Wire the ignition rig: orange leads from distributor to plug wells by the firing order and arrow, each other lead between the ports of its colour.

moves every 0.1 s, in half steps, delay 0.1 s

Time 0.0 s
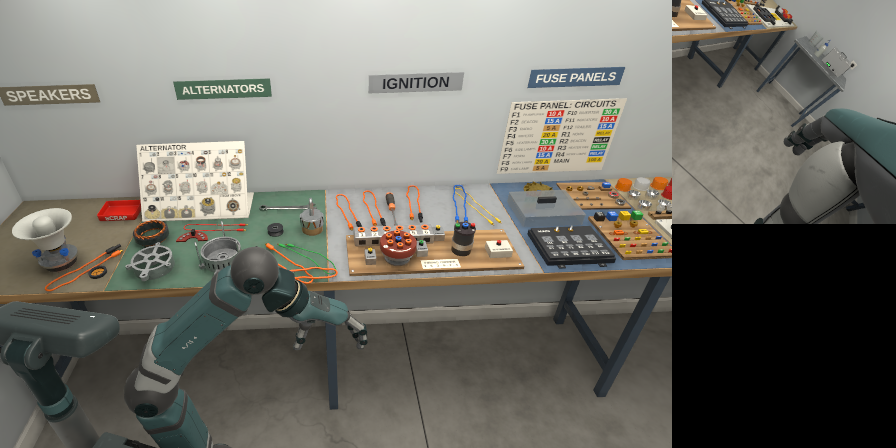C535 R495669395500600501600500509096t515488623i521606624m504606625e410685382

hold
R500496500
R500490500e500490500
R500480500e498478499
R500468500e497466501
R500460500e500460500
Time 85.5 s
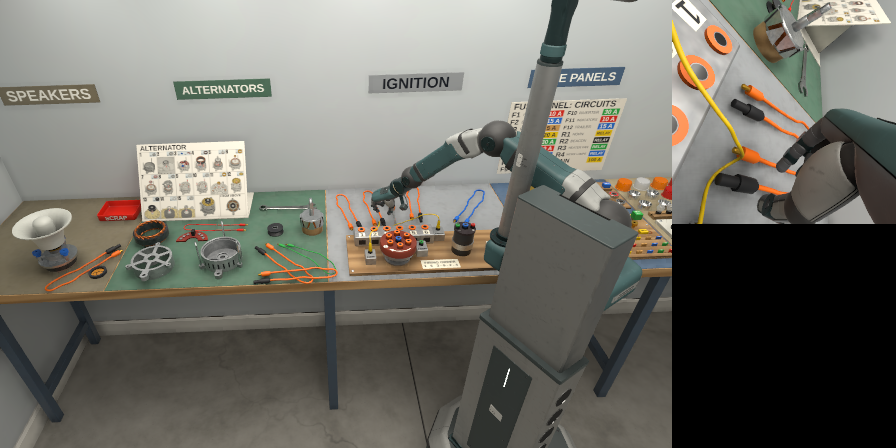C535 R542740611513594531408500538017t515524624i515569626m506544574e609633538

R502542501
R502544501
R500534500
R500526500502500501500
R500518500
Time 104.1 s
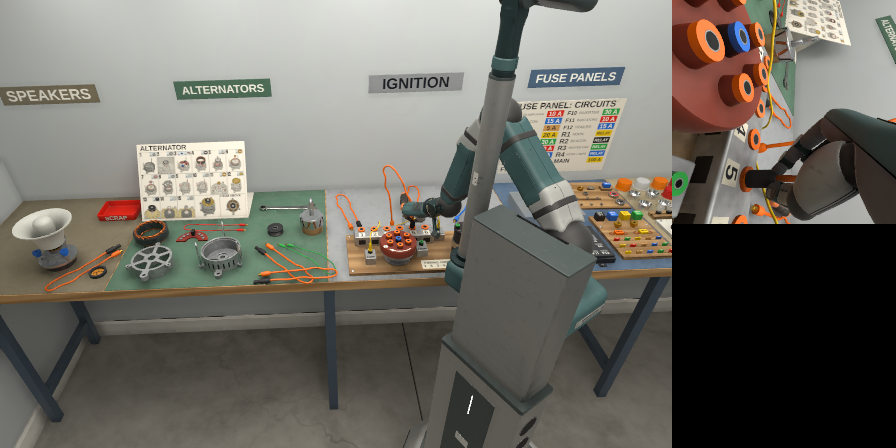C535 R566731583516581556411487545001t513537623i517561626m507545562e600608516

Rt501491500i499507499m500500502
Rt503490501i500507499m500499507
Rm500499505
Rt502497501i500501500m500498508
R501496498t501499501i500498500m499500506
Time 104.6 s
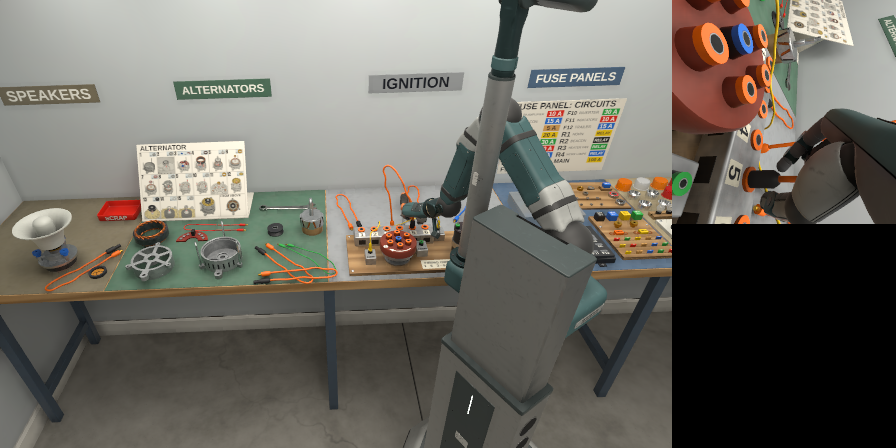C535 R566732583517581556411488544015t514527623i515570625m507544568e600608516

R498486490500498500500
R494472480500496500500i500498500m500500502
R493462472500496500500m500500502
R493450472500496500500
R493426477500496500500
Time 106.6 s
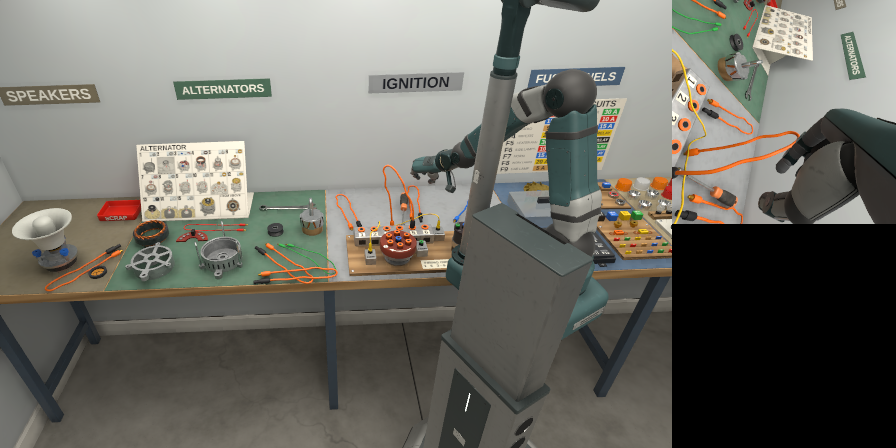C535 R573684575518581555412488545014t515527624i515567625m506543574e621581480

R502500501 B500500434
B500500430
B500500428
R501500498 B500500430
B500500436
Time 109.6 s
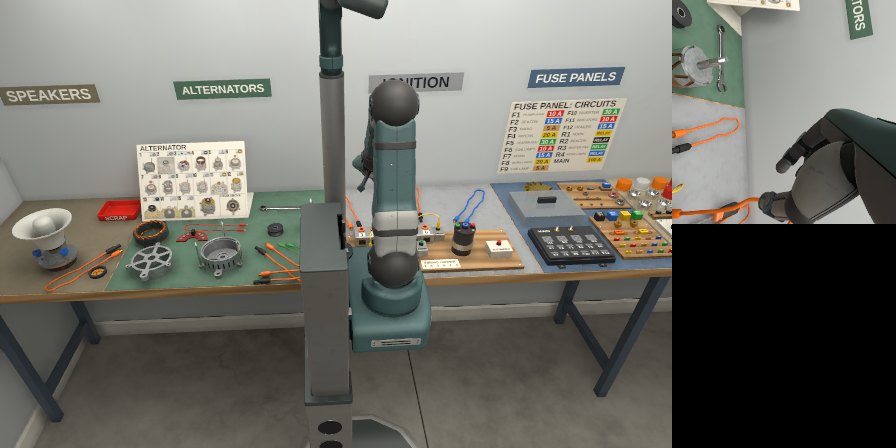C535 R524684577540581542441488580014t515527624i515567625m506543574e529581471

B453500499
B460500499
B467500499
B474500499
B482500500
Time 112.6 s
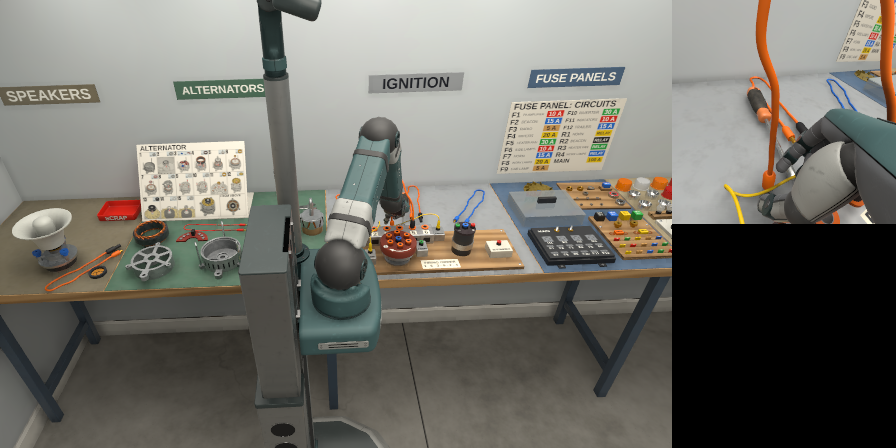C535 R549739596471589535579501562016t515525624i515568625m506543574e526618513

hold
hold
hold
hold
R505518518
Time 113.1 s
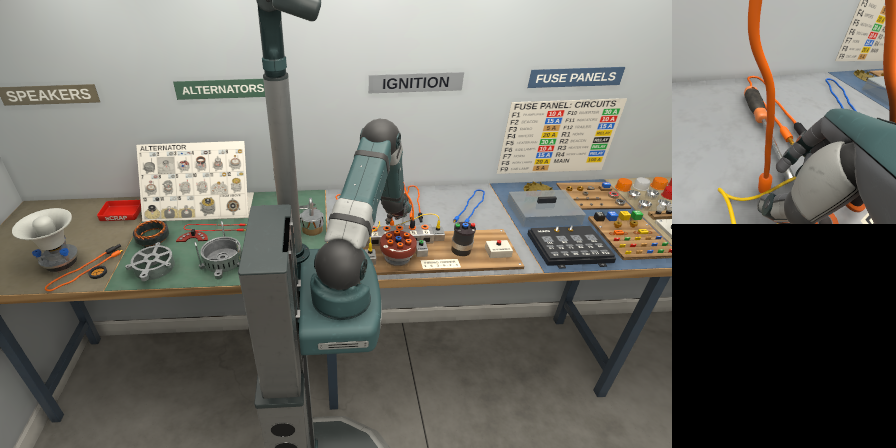C535 R550739596472589536579500562016t515525624i515568625m506543574e527619513

R508534533
R508536526
R505528509
R501514498
hold
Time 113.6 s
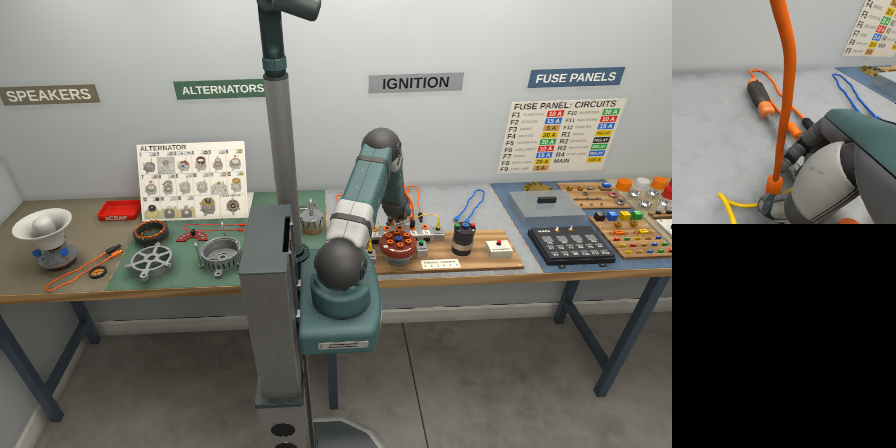C535 R551747601472589535578500562016t515525624i515568625m506543574e528627517

R500500500
hold
Rt500505500i499496500
hold
Rt500505500i500496500
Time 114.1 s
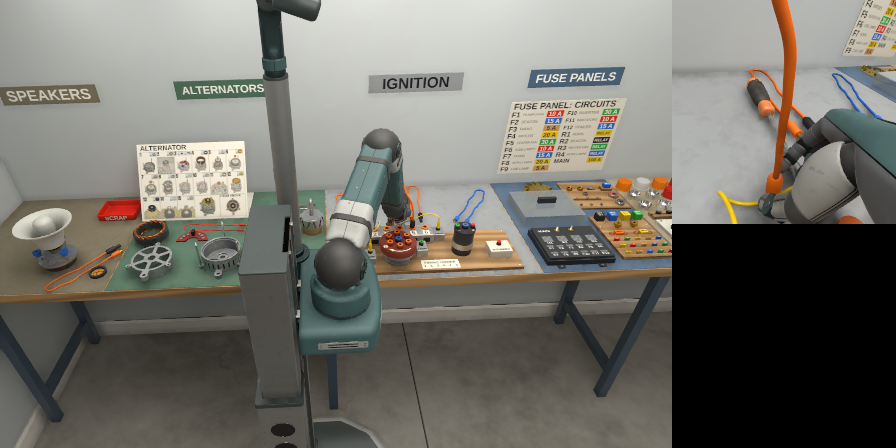C535 R551747601472589536579500562014t515527624i515567625m506543574e528627517

Rt500505500i500495500
Rt500504500i500495500
Rt500504500i500495500
Rt500504500i501495500
Rt500501500i500498500
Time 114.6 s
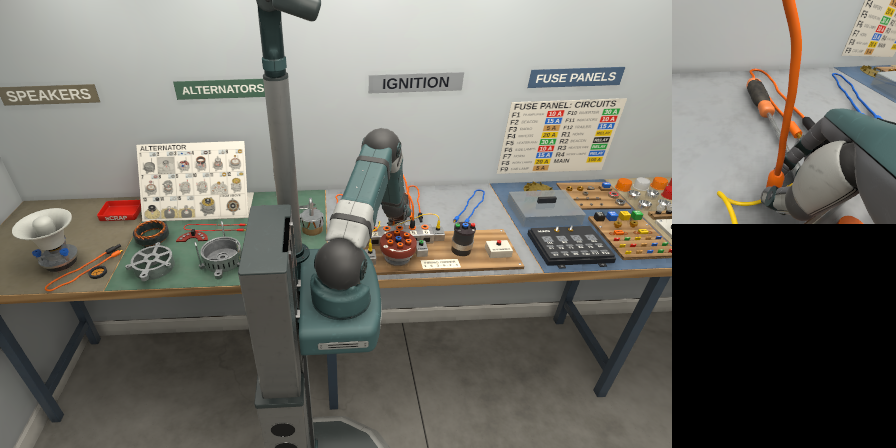C535 R551747601472589536579500562005t515532625i515561626m506543574e528627517

Rt501512496i502487496m500500498
Rt503524490i505476489m500500497
Rt504534484i507467483m500500497
Rm500500497
Rm500500497
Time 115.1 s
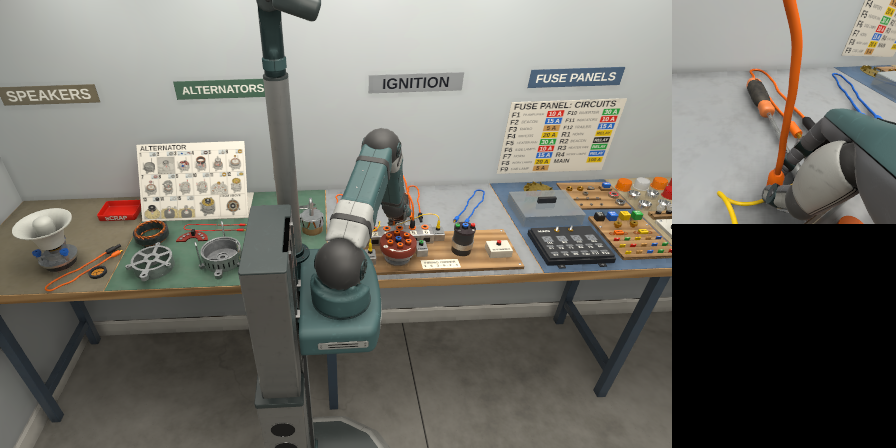C535 R551747601472589536579500562002t515535624i516558625m506543572e528627517

Rm500500497
Rm500500497
hold
Rm500500497
hold
R500490500
R499478502m500500497
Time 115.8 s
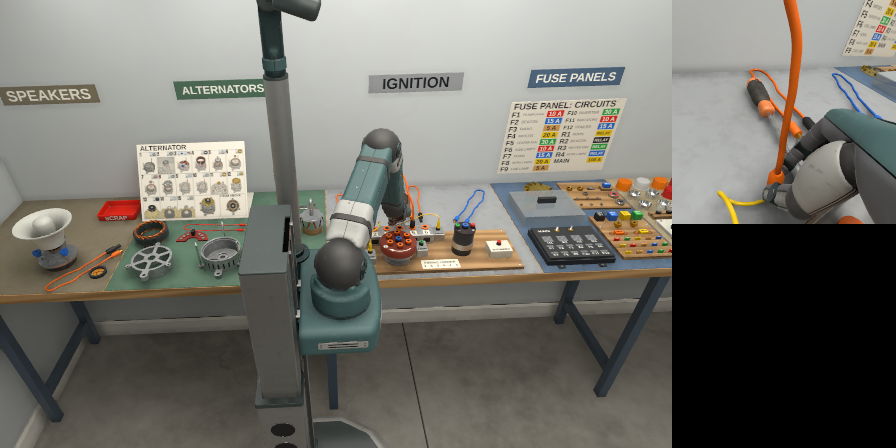C535 R551747601472589535579500562001t515535624i516559625m506544566e528627517

R500466504
R500456504
R496448485501502503500m500501498
R490446455499506506500
R487446434498510508500
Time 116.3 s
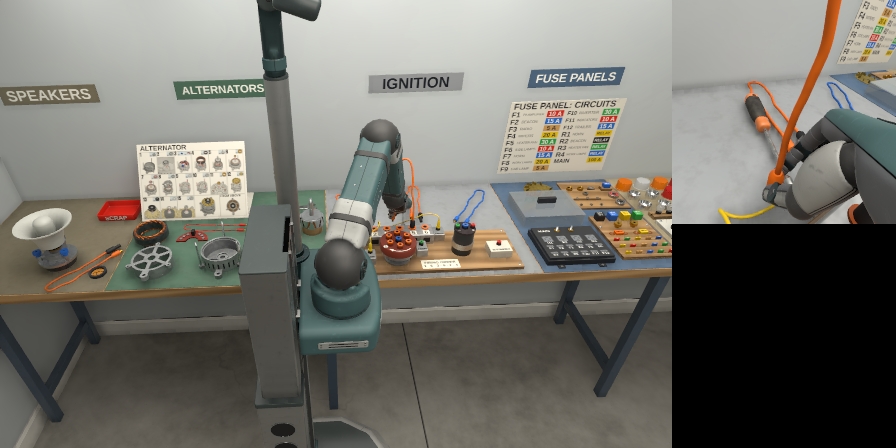C535 R550736599471589536579501561002t515535624i516559625m506544563e527620514

R485446421498512508500
R484450414497512510500
R482454409495512511500
R483458407493512510500
R482460409493512510500
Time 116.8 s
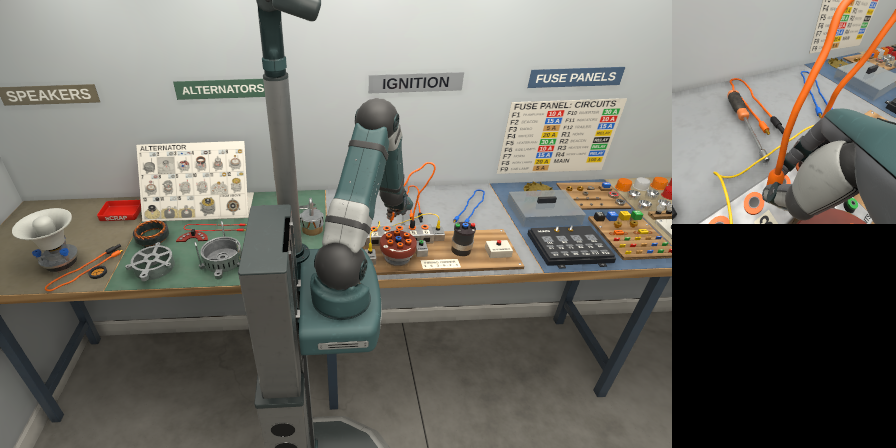C535 R546722576468587538585509551002t515535624i516559625m506545562e523601499

R482466418497510507500
R485474430498508504500
R491492454
R497514483
R500518500
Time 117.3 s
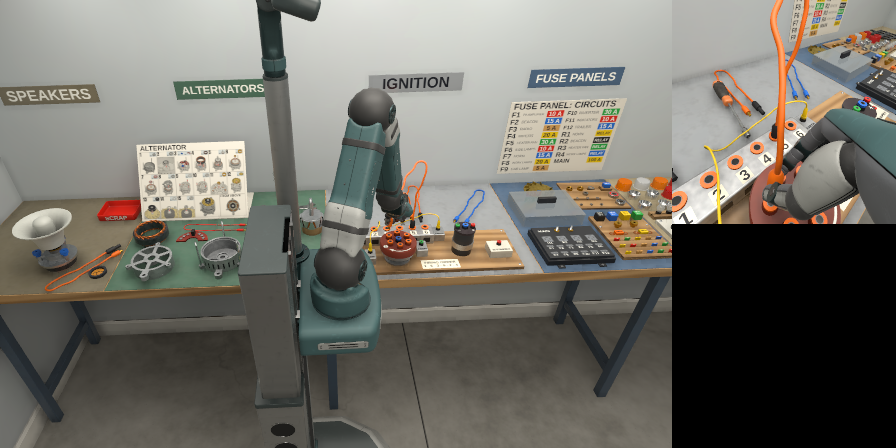C535 R543716558467586538588514545002t515535624i516559625m506545562e519590485

hold
hold
hold
hold
hold
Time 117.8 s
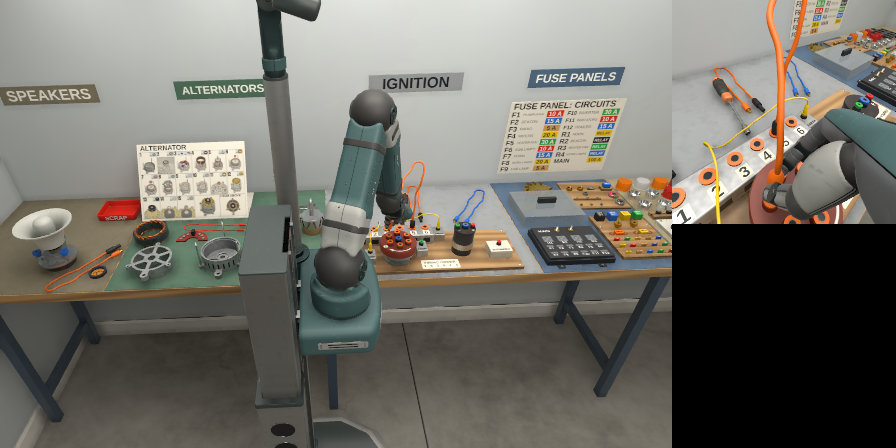C535 R543718559466586538588514545002t515535624i516559625m506545562e520591487

hold
hold
R501506498504498497500
R499512497506496492500
R497514496507494490500
R497514496507494490500
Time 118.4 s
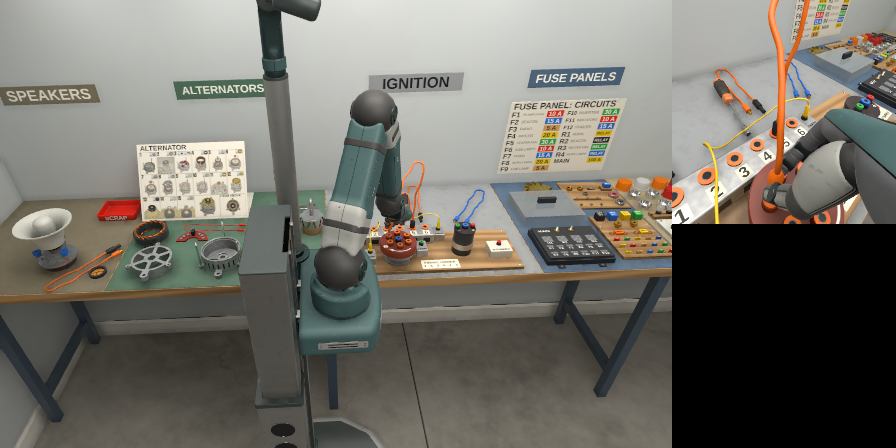C535 R543719559468586539588511547002t515535624i516559625m506545562e521592488

R498508499505496494500
hold
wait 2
R501500498
hold
R499500497
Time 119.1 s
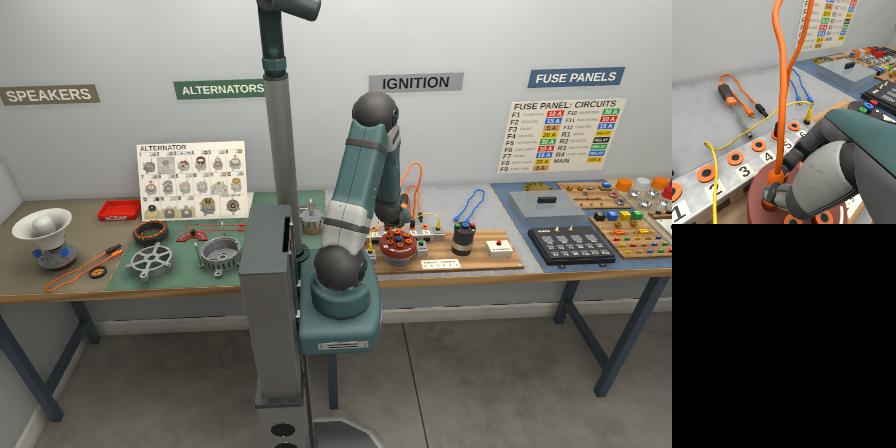C535 R543721558471586541586505550002t515535624i516559625m506545562e521594490

R499500497
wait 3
R498502499
R498504499
R500506500
R500506500
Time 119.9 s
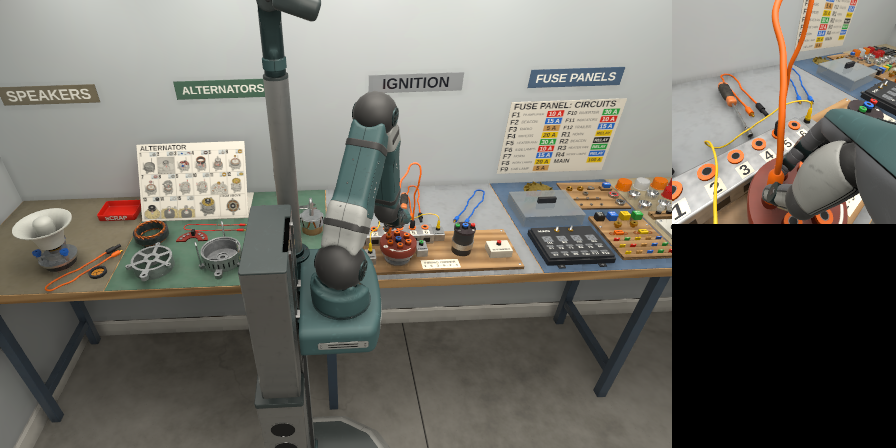C535 R542722558471586541586505550002t515535624i516559625m506545562e522594491

R500506500
R498506499
hold
hold
R500508500
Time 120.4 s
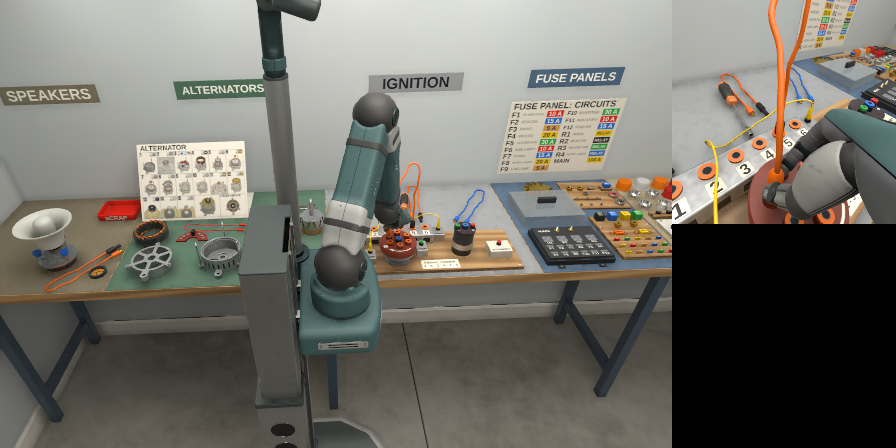C535 R542722558471586542586505550002t516535624i516559625m506545562e522594491

hold
R501506498
hold
hold
hold
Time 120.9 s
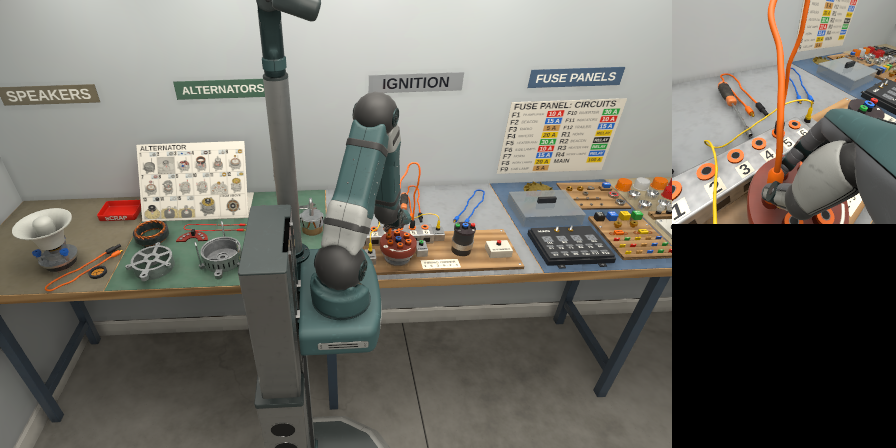C535 R543722558471586542586505550002t516535624i516559625m506545562e522595491

R498500499
R500494500
R504494502
R505498503
R504502502
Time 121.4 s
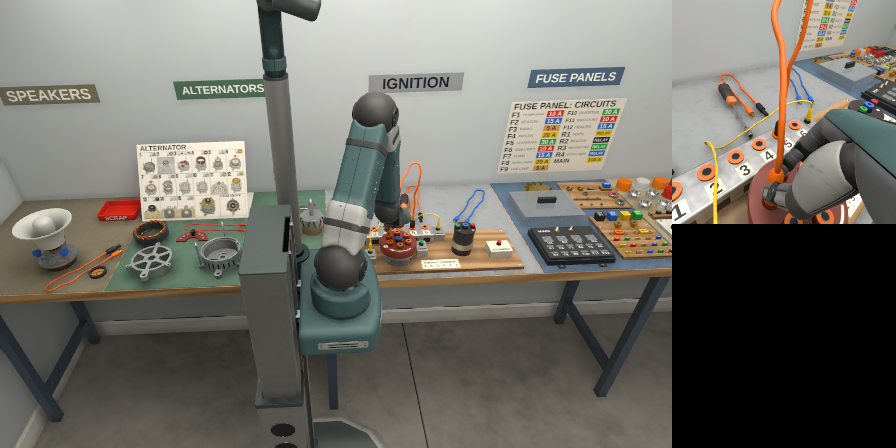C535 R543721558471586541586505550002t516535624i516559625m506545562e522594491

R502504501
R500504500t502531486i507467483
R500504500
R500504500
R501506498
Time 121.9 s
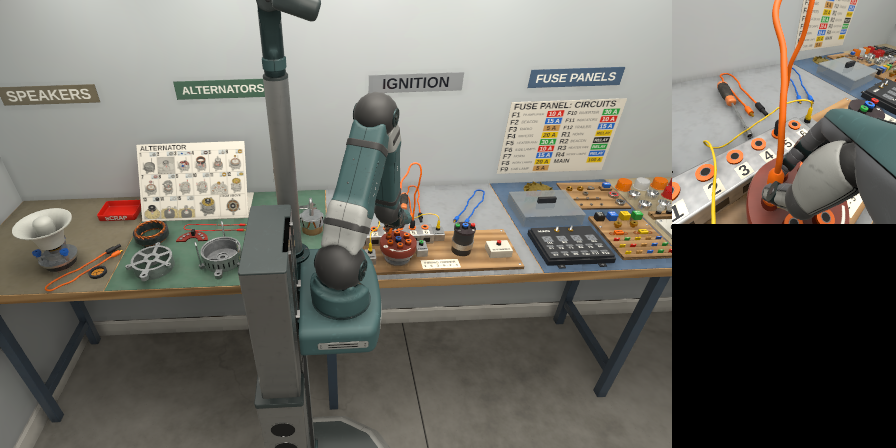C535 R543722559471586541586505550002t516535624i516559625m506545562e522595492

R499506497
R498504499
R498506499
R501506498
hold
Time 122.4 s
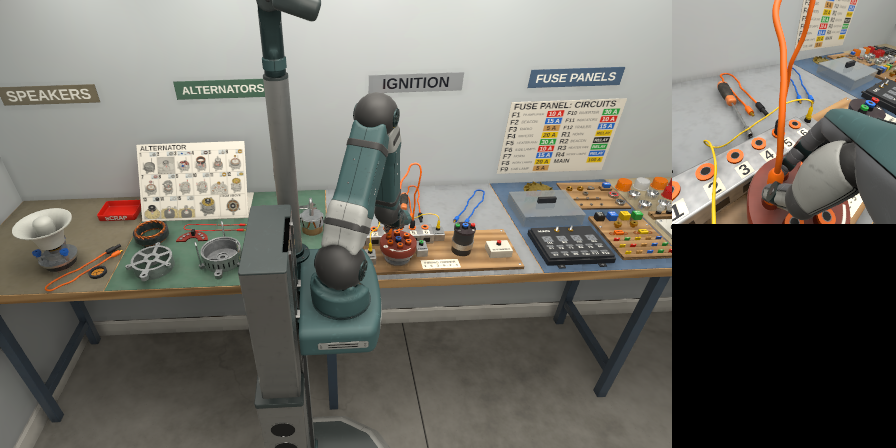C535 R543723558471586542586505550002t516535624i516559625m506545562e522595492

hold
hold
hold
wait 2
R500506500
R498508499
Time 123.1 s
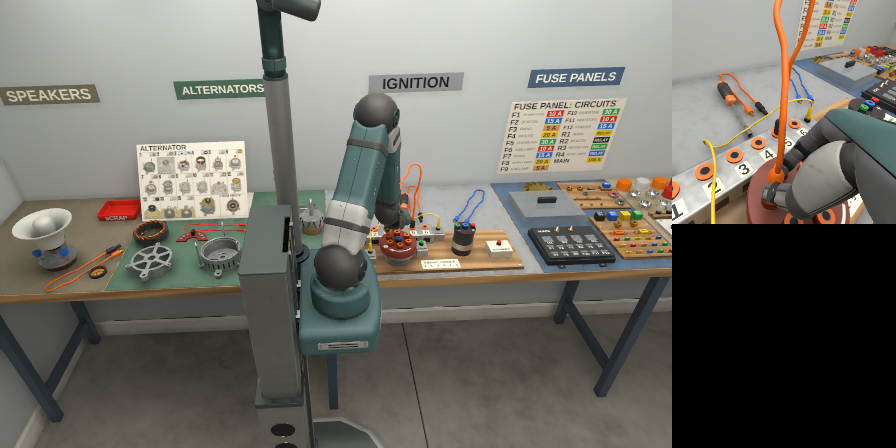C535 R543723558471586542586505550002t516535624i516559625m506545562e522595492

R499510497
R500510496
R502510496
R504512497
R501512498
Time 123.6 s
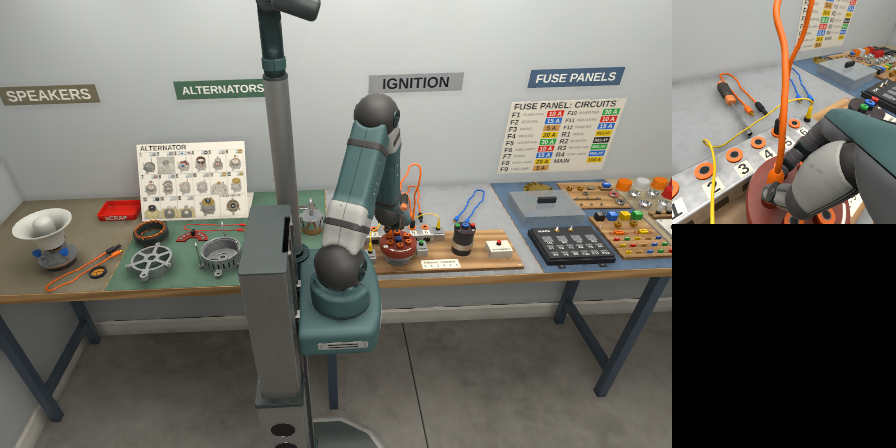C535 R543723558471586542587505550002t516535624i516558625m506545562e523596492

R500514500
hold
R499514497
hold
Rt500532485
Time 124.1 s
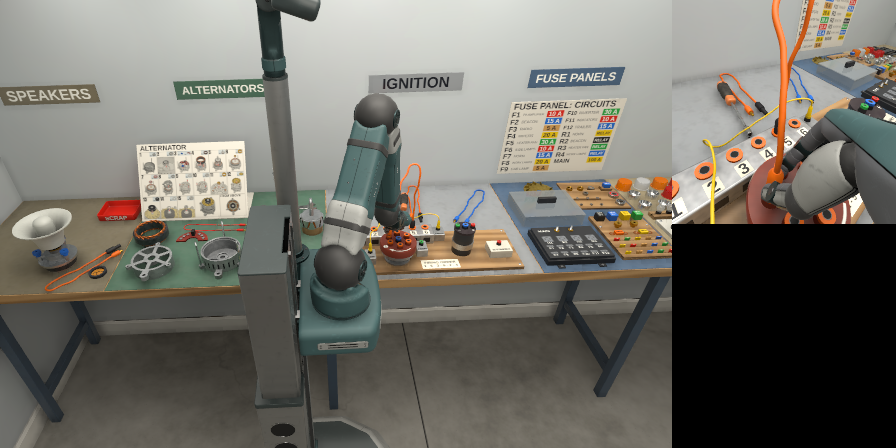C535 R543724558471586542587504550002t517535624i516558625m506545562e523596493

hold
hold
R501506498t499517494i503483493
R501500498t501500500i500499500
Rt501498500i500502500
R501500498500500500500t501496500i500504500
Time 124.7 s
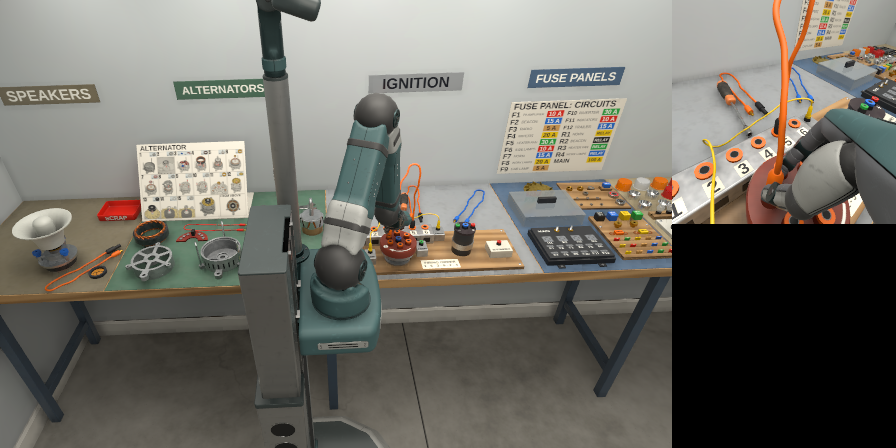C535 R543723558471586542587505550003t516534624i516559625m506545562e522595492

R498494499505496494500t500496500i500504500
R497486501510490485500
R497482501511488481500m500500502
R498482499511488481500t499500500m500499505
R498490499508494488500m500499508
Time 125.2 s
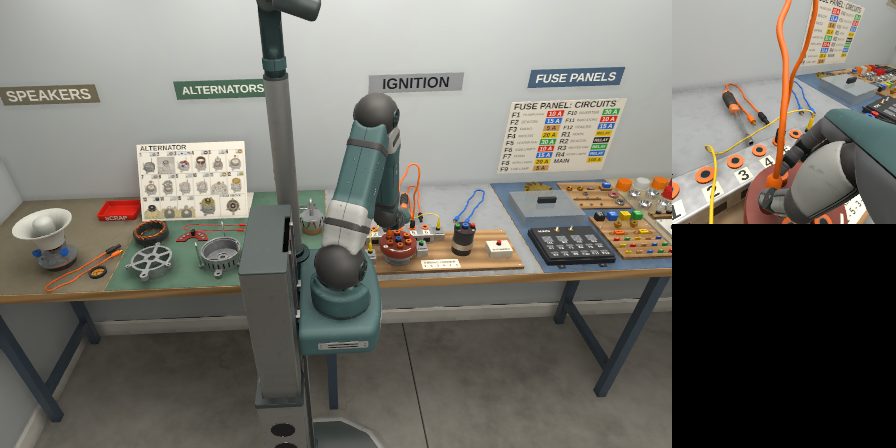C535 R543721558476586545583494555010t517529624i516564626m506545563e522595492

Rt499500500m500499505
R498500499500500500500t499500500
R498500499m500500502
hold
Rm500500502
Rm500500502
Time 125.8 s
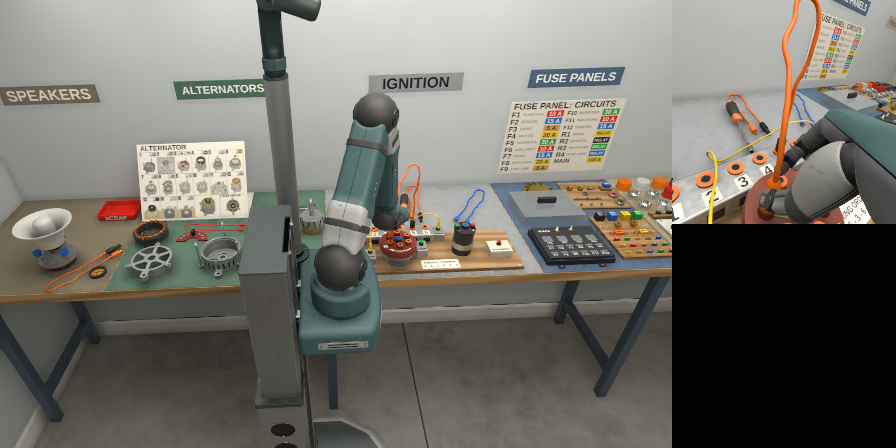C535 R543720558479586547581488557010t516529624i516564626m507543571e522595492

R499502502m500500502
Rm500500502
Rm500500502
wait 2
R502498501t499505500i500494500
R502498501501500498500
R503498499t500505500i501493500
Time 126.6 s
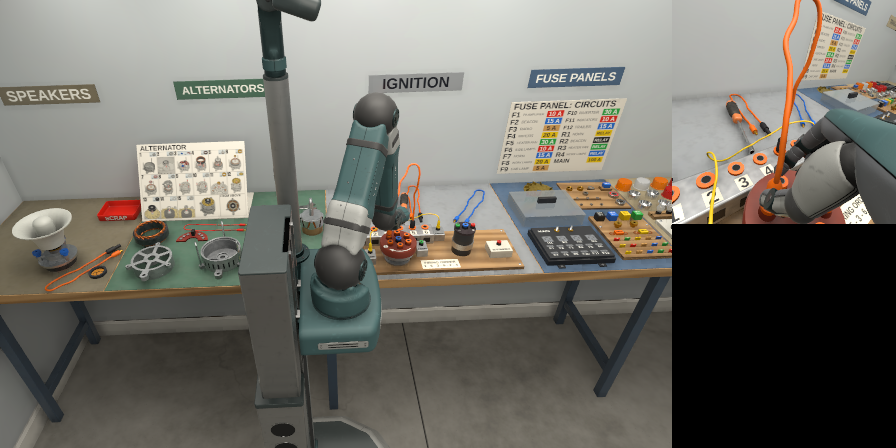C535 R543720559479586547581488557007t515531624i516562626m507543574e522595492

Rt500499500i501493500
Rt500499500i501493500
Rt500510497i501490496
Rt503528489i505476487m500500498
R498502499t505542479i508465477m500500497
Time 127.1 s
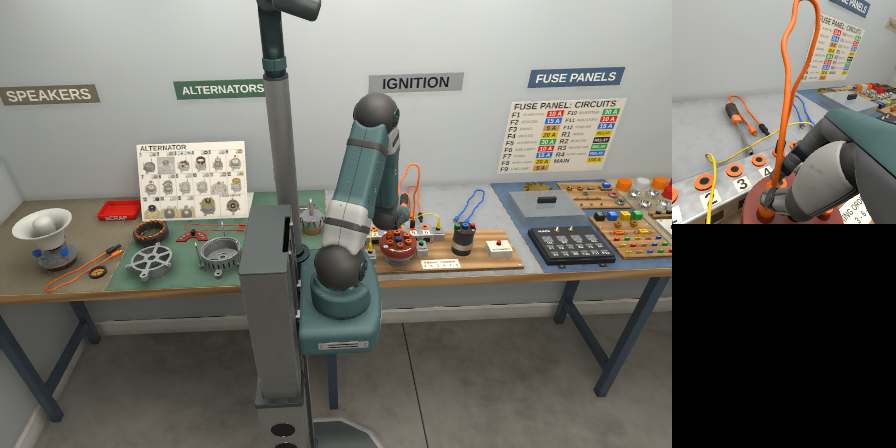C535 R543719559480586548581487557003t515531625i516555626m507543574e522595492

R498506499t506544476i509461473
R499512497m500500497
R497516496i509462474m500500497
R497520496i509461474m500500497
R497522496m500500497
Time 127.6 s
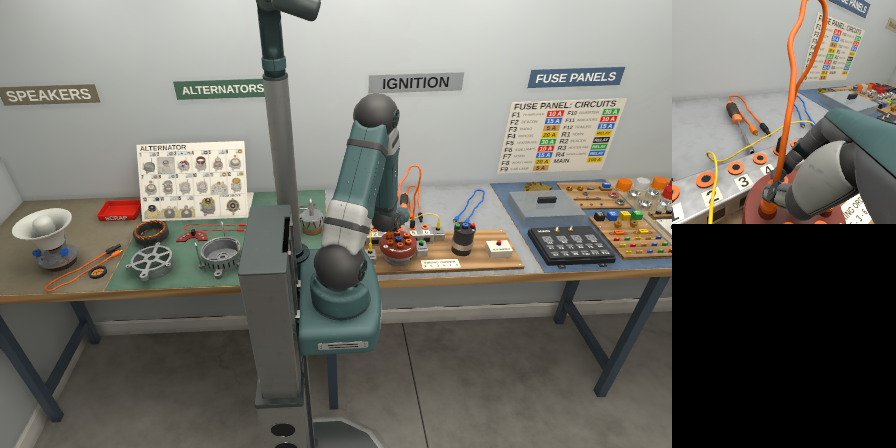C535 R543720558480585548581487557000t516535624i517554625m507543569e522596493

R497522496
R499526493497500501500i509460473m500500497
R498530490
R496530489t505541477m500500497
R494530490
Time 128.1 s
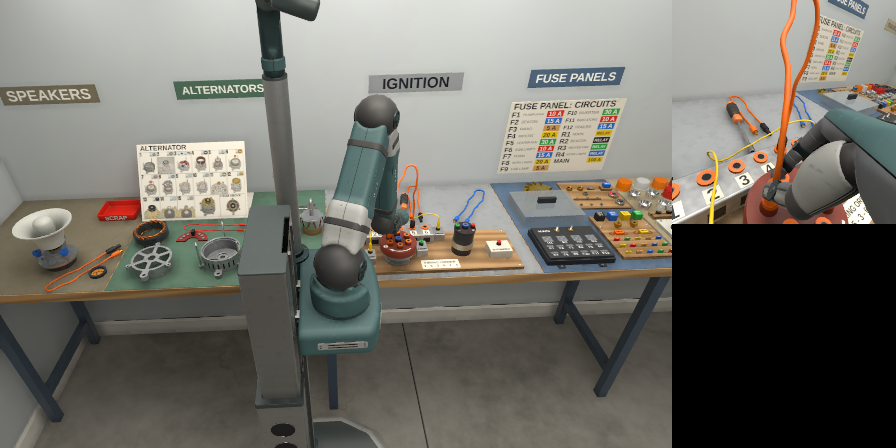C535 R542721558480585549581486557000t517536623i517556626m507544565e523597495

hold
R496528494m500501499
hold
R499528493
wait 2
R499514497t504535481i507460476
R500502500t501519492i503478489m500500502
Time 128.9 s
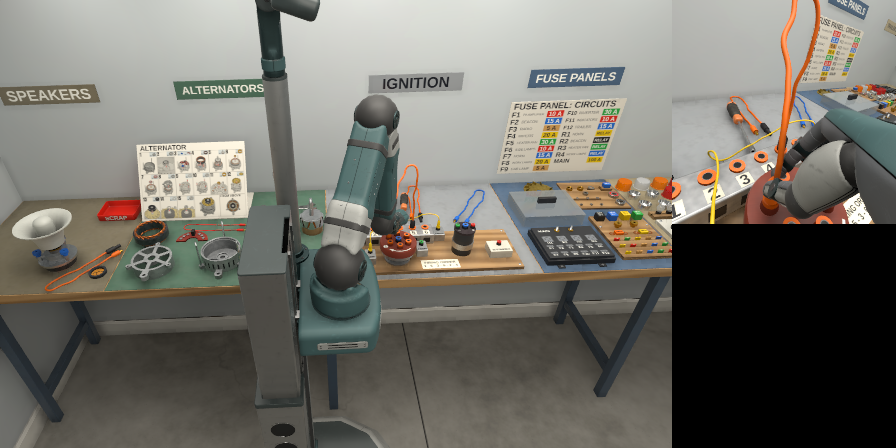C535 R542721558480585549581486557000t517538623i517557626m507544563e523597495

R500500500t499498500i499500498m500499508
Rt499491501i498509500m499499510
Rt499490501i498511500m499500509
Rt499490501i498510500
Rt500496500i499504500m500500502
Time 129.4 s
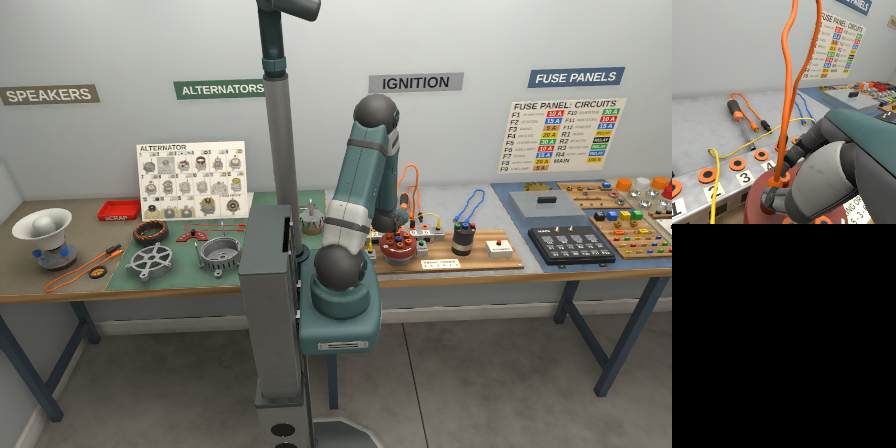C535 R542721558479586547581488557010t515529624i516565625m506544573e522596493

Ri499500500
R501498498t500501500i500498500
R505486489t500501500
R508474479500504500500
R509466473500504500500
R510460474500504500500
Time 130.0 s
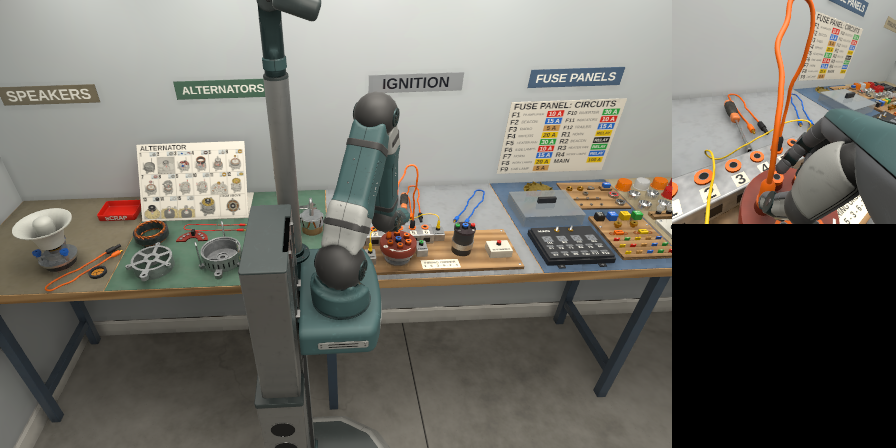C535 R543718556480586548582488556013t515527624i515566625m506543574e522594490

R513444482500504500500
R515428492500504500500
R517414497500504500500
R519404498500504500500
R519406498500504500500
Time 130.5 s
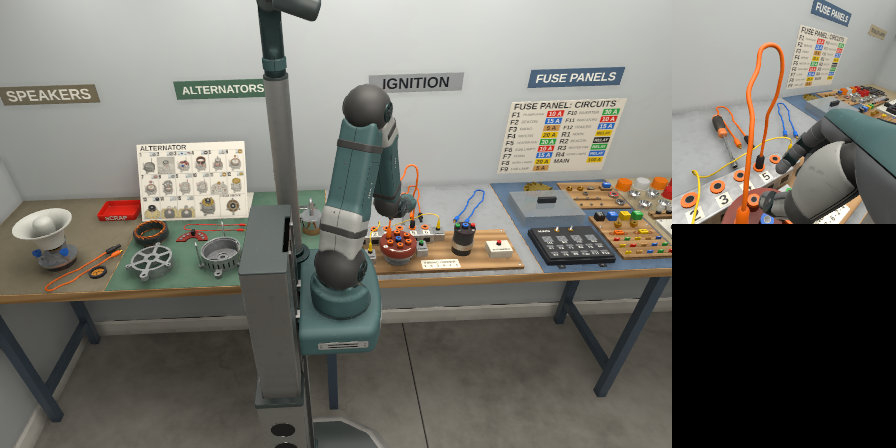C535 R547701552482586549584487553013t515527624i515566625m506543574e515583472

R517418497500504500500
R510450498
hold
hold
hold
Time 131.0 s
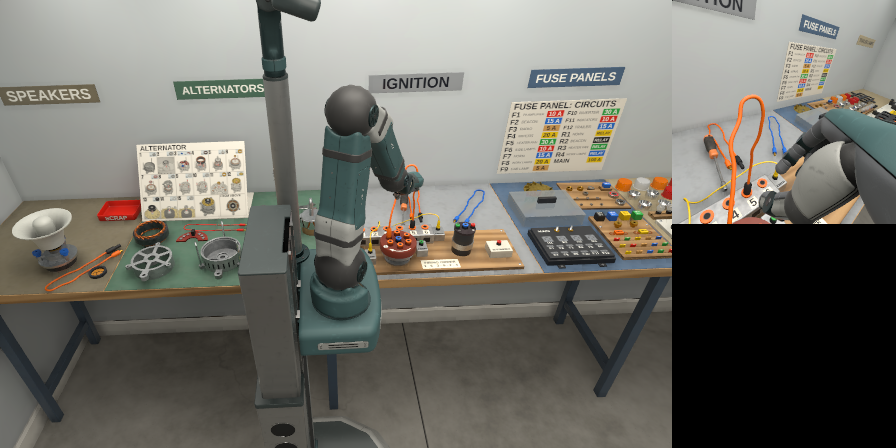C535 R550684551484586549585487551013t515527624i515566625m506543574e507579457

R456514512503492504500
R410528525504484506500
R389534531505480509500
R383538535506478512500
R379538535506478512500
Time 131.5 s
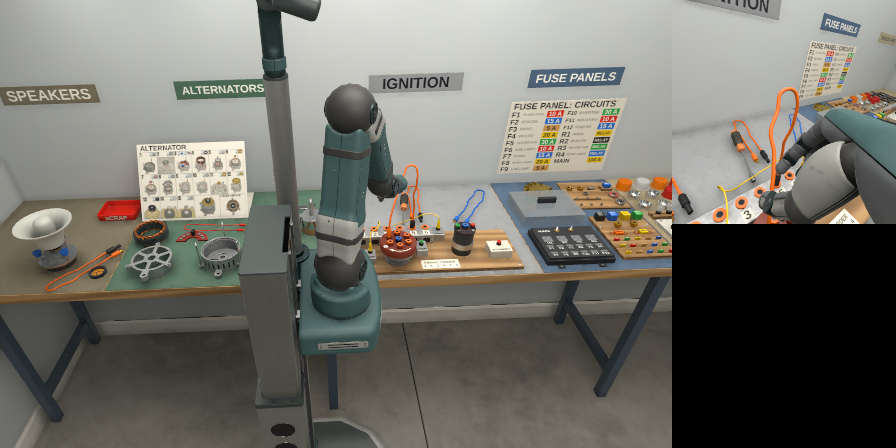C535 R535689556475584549580490558013t515527624i515566625m506543574e507579461

R377536534504478511500
R377536534504478511500
R376536536503478512500
R376538536503478512500
R377536534501480512500
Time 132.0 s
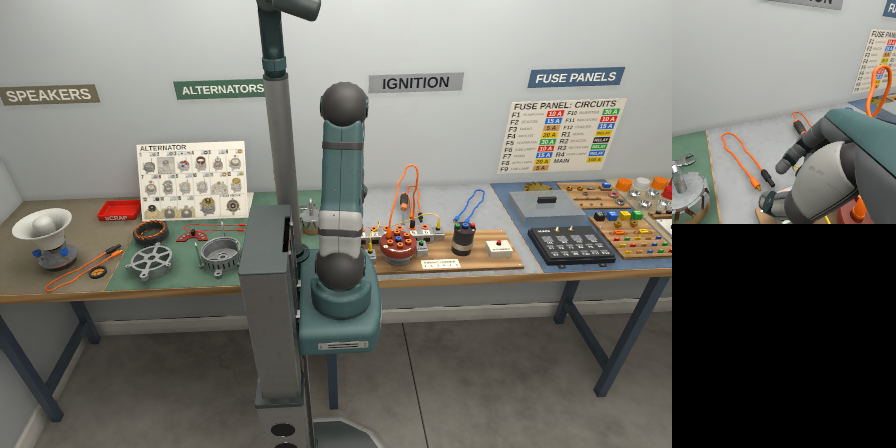C535 R503699564458579544568495573013t515527624i515566625m506543574e504584476

R381534531501480512500
R391530527502482510500
R432520516501490507500
R473506505
hold
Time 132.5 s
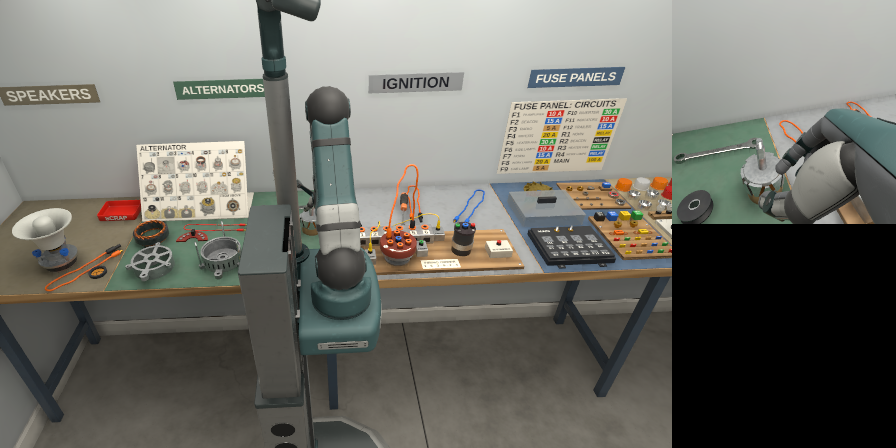C535 R475707572445575537556500583013t515527624i515566625m506543574e495590489

hold
hold
hold
R500500500 B504500500
B514500500
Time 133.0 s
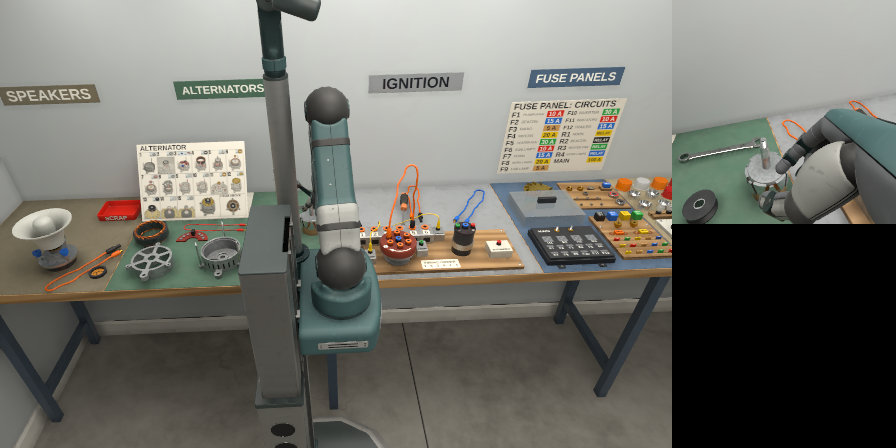C535 R475707572444574537556500583013t515527624i515566625m506543574e495590489

B529500500
B543500500
B552500500
B556500500
B556500500
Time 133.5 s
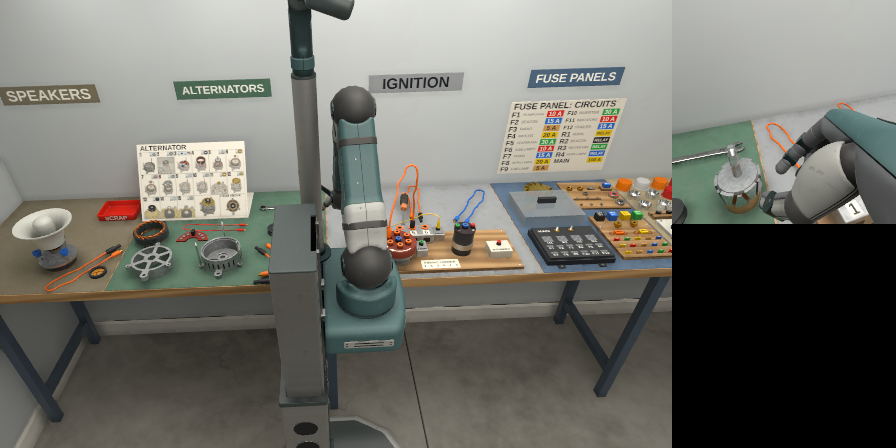C535 R492707572444574537556500583013t515527624i515566625m506543574e512590490

B552500500
B542500500
B529500500
B514500500
B503500504
